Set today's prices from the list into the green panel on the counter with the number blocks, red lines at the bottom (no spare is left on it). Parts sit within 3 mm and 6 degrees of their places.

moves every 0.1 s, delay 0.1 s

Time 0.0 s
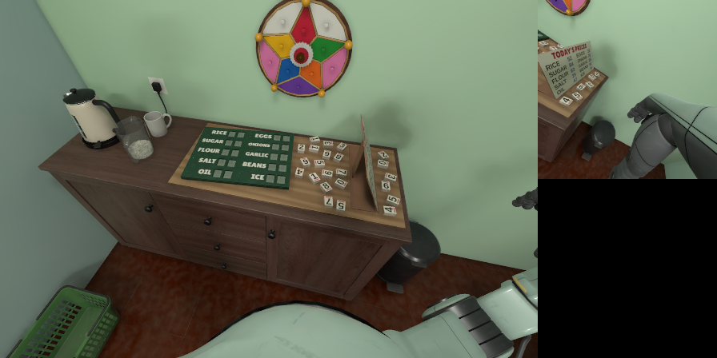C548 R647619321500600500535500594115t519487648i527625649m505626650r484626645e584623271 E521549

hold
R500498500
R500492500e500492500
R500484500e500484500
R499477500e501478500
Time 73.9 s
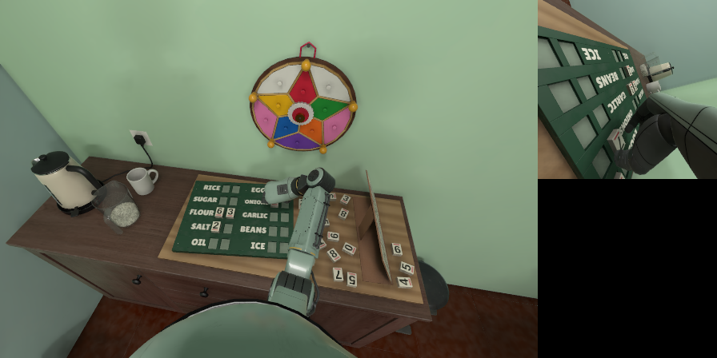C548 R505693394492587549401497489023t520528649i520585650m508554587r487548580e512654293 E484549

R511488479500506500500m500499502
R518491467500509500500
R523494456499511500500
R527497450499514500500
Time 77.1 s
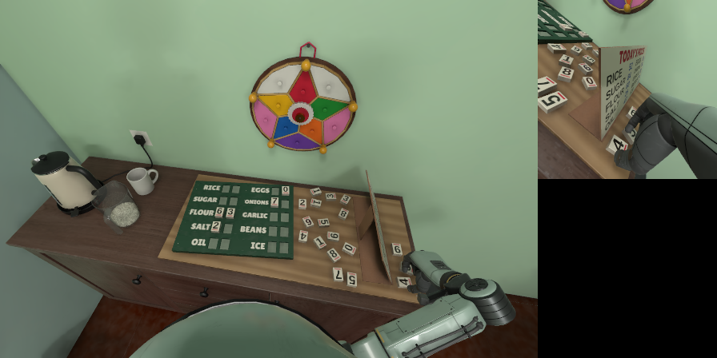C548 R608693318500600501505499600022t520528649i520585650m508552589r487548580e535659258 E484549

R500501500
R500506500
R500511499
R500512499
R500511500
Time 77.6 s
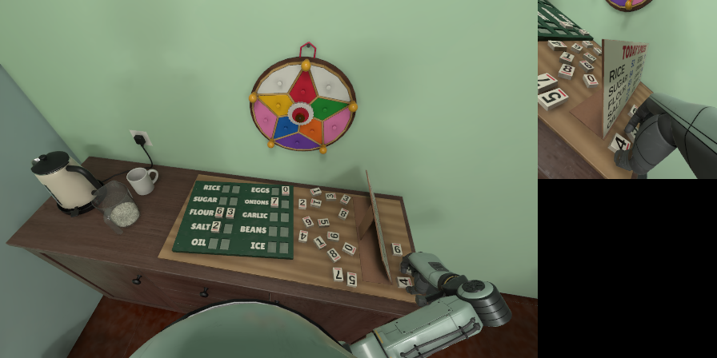C548 R608696318500600501505499600022t520528649i520585650m508552589r487548580e534660257 E484549

R499509500
R500506500
R500503500
hold
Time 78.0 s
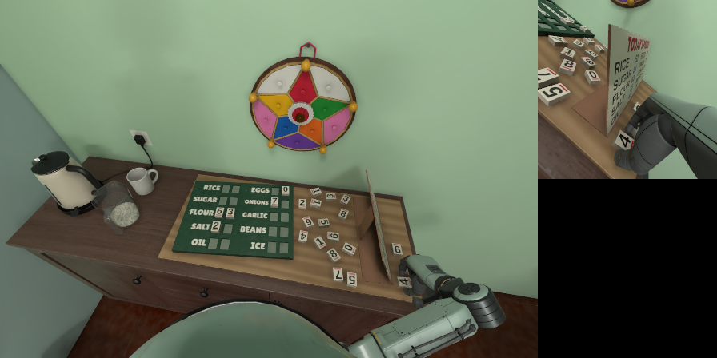C548 R608699318500600501505499600022t520528649i520585650m508552589r487548580e533660257 E484549

hold
Rt500504500i500498501
Rt500506500i500496501
Ri500496500
Rt500505500i501493500
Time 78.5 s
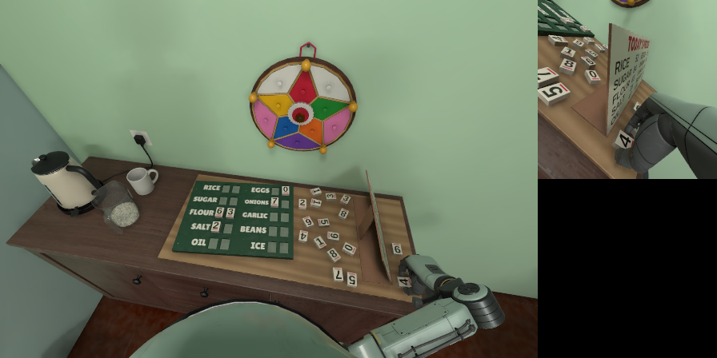C548 R608700318500600501505499600017t520532649i520583651m508552589r487548580e533660257 E484549

Rt500505500i501493500
Rt500505500
Rt500504498i500495498
Rt501509497i501491497m500500497r500500497
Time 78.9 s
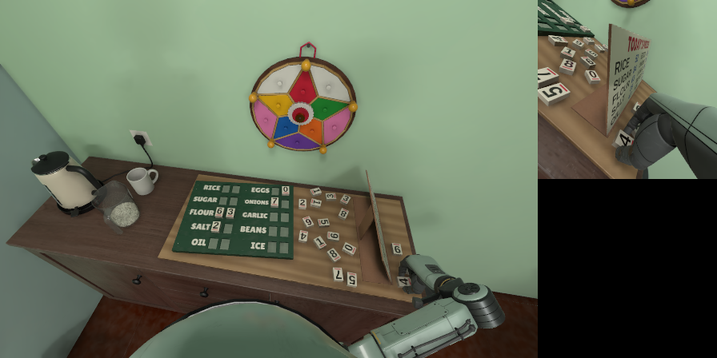C548 R608699318500600501505499600013t520534650i520580651m508552589r487548580e533660257 E484549

Rt501513496i502487496m500500496r500500496
Ri502488497
R500496500t501513497m500500496r500500497
R500489500m500500496r500500497
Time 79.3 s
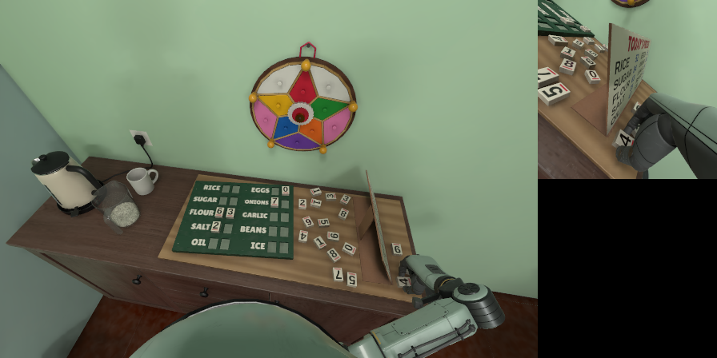C548 R608699318500600501505499600012t520535648i521579650m508553586r487548576e533660257 E484549

R500481501r500500497
R500475501500501501500m500500496r500500497
R499468503500502501500m500500496r500501497
R498460506500503501500
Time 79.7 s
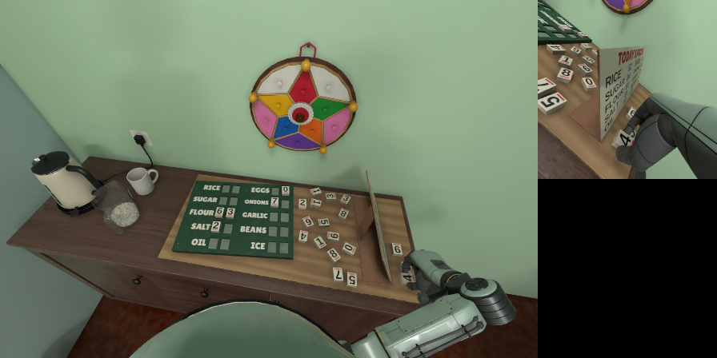C548 R608690318500600501506499600012t520535649i521579650m508553581r487549572e535659258 E484549

R496453510500505502500m500500497r500501497
R492447514500508503500
R484445519500510503500m500501498r500501498
R476448523500512503500
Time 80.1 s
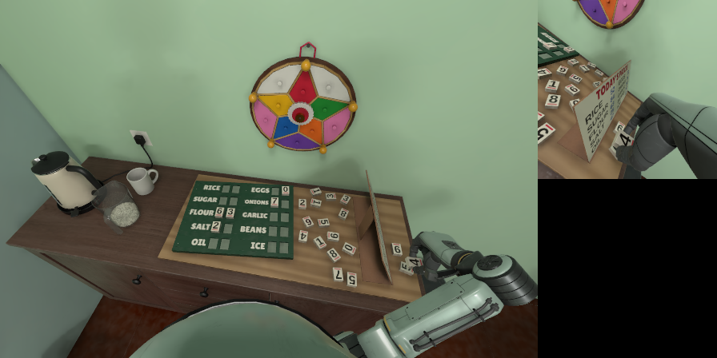C548 R605669323498600501516499599012t520535649i521579650m508553577r487550569e539657261 E484549

R467455526501514503500m500501499r500502499
R458466529501515503500
R451478530501515503500
R446488531500514502500
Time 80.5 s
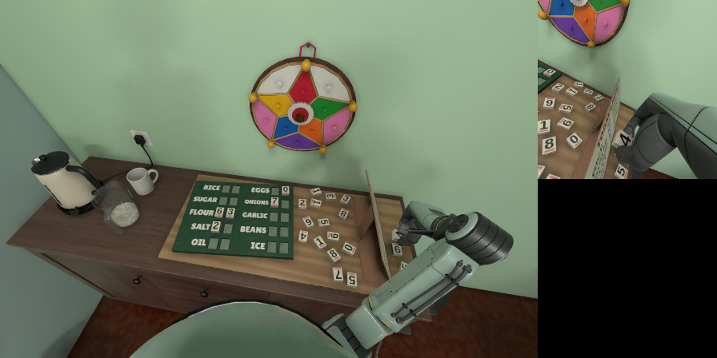C548 R589651335494600503537499593012t520535649i521579650m508554576r487552568e537655269 E484549

R446497530500514501500
R447504527501513501500
R449508525501512501500
R451511524500511501500
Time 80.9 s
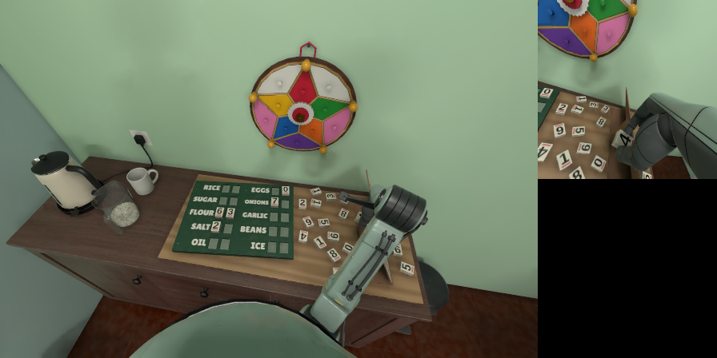C548 R566650347494600505556499583012t520535649i521579650m508554576r487552568e524659274 E484549

R451514523500511500500
R452516523500511500500
R452517523500511500500
R452518523500511500500
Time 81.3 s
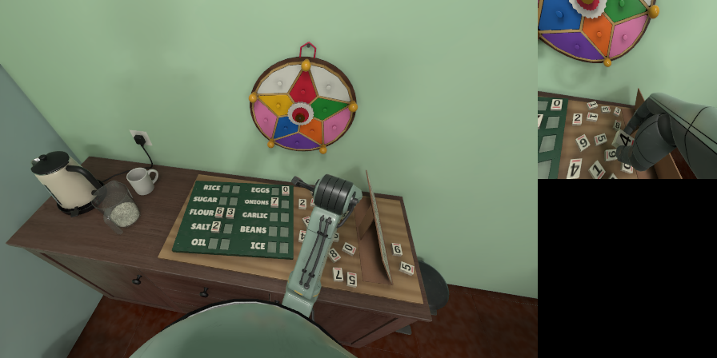C548 R544657358495600506569500572012t520535649i521579650m508554576r487552568e510662275 E484549

R452519523500511500500
R450521523500512500500
R447522524499513500500t502513497
R446523526499514500500
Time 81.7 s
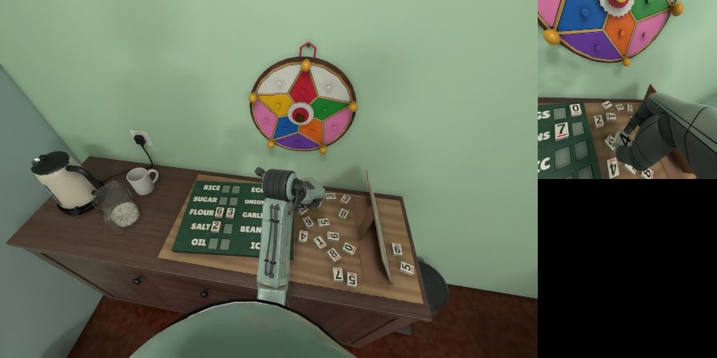C548 R522666368497600506582499558012t520535649i521579650m508554576r487552568e499663276 E484549

R446523526499514500500
R447522525499514500500
R449520525499515499500
R453519524499515499500
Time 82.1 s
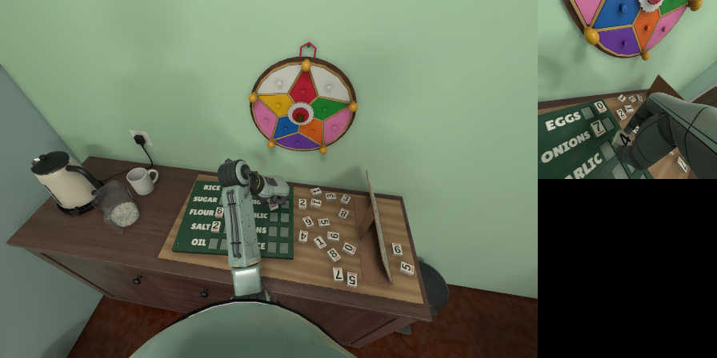C548 R499676379499600504592499539012t520535649i521579650m508554576r487552568e489659284 E484549

R457516522499514500500
R460514520499513501500
R464513518499512501500
R468512517499512501500
